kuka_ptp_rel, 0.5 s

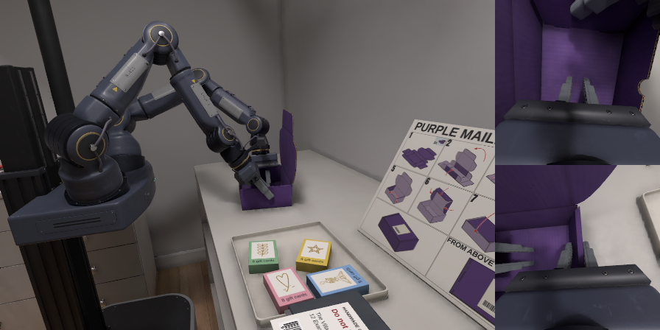R joints -43 62 -45 112 -23 -11 52, 540 -140 47, 57 -6 -82, -14 -99 -2, 21. L joints 1 70 26 73 -34 48 -63, 551 -20 17, -4 -33 -94, -99 13 -1, 20. Torso joints 510. Base. Camera 355 -976 387, 14 95 -28, 98 -17 -8

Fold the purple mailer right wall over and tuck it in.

R: PTP_REL {A1 0.08, A2 1.46, A3 0.65, A4 -0.66, A5 0.96, A6 -0.04, A7 0.48}
R: GRIP(32.7)
L: PTP_REL {A1 0.01, A2 -0.01, A3 -0.03, A4 0.09, A5 -0.03, A6 -0.10, A7 0.03}
